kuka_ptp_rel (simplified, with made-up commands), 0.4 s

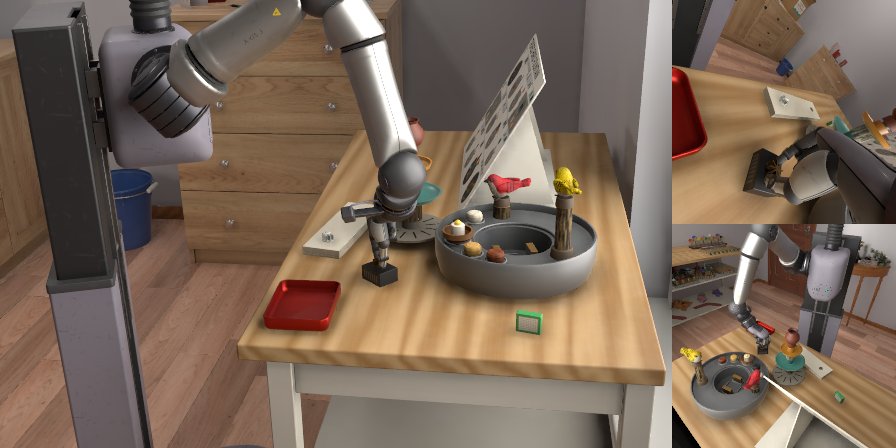R joints 129 9 -18 113 -121 52 16, 376 -188 39, 0 0 -100, -4 100 0, 8, tips 13 26 104, 13 55 105, 5 36 55, -8 34 50. Torso joints 758. Base. Camera 111 -1516 672, 13 91 -39, 99 -16 -5

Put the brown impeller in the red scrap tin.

PTP_REL {A1 0.52, A2 -0.28, A3 -0.21, A4 0.17, A5 -0.16, A6 0.35, A7 0.34}
GRIP(0.0)
SET_middle({middle_x 0.0, middle_y 1.0, middle_z -1.5})
SET_ring({ring_x 0.0, ring_y 1.0, ring_z -1.5})
